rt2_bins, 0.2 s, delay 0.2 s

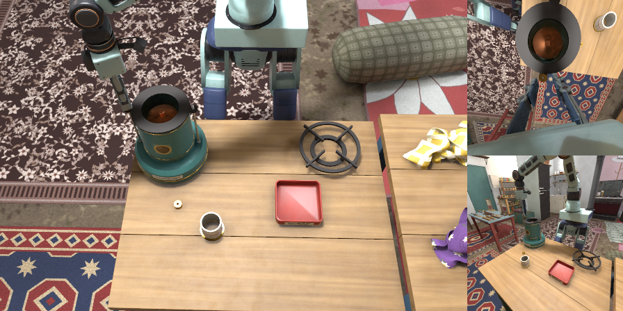R 368 -318 292, 0 1 -100, 91 41 0, 36. Base. Camera 1042 11 1134, -51 -4 -86, -4 100 -3

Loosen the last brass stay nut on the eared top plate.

0 126 127 123 128 128 128 189 128 128 128
